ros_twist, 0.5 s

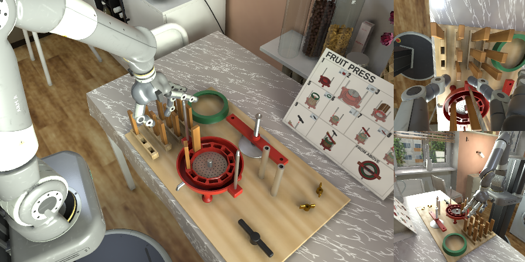R 415 220 169, 8 2 -100, 97 22 8, 38, tips 0 -32 175, 30 125 157, 0 29 178, -30 125 157. Camera 265 -472 899, 24 60 -76, 90 -42 -5

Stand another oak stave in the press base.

twist: {linear: {x: 0.000, y: 0.001, z: -0.043}, angular: {x: 0.00, y: -0.01, z: 0.00}}
gripper: {position: 0.022}
thumb: {thumb_x: 0.000, thumb_y: 0.010, thumb_z: 0.000}
index: {index_x: 0.000, index_y: 0.000, index_z: 0.000}
middle: {middle_x: 0.000, middle_y: -0.012, middle_z: 0.000}
ring: {ring_x: 0.000, ring_y: 0.000, ring_z: 0.000}
